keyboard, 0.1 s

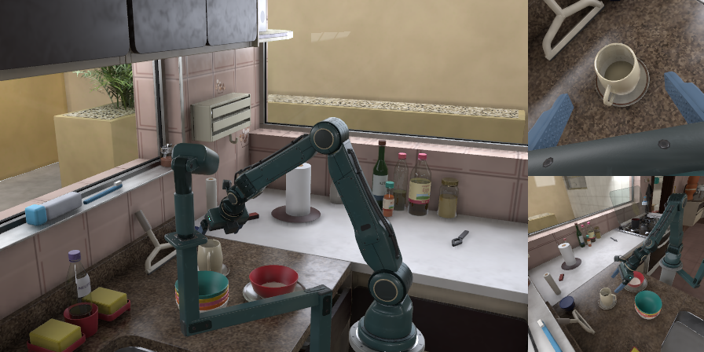R -136 618 1469, -33 75 58, 87 0 49, 104. Camera 782, 0 29 96, 100 0 0

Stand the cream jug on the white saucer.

esc
